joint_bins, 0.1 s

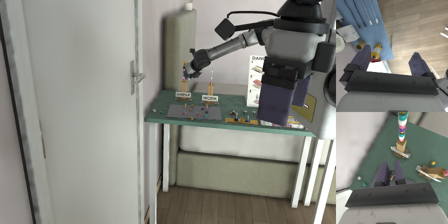R joints 66 108 -92 100 38 -49 -90, 297 -793 176, 29 -68 -68, -92 -40 0, 15. L joints 10 116 11 118 -59 93 -10, 342 432 451, 6 0 -100, -63 -78 -4, 94. Torso joints 542. Camera 544 833 598, -8 -93 -36, -100 8 2

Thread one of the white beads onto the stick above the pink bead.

126 137 133 131 134 126 125 0 128 128 128 128 128 128 128 255 128
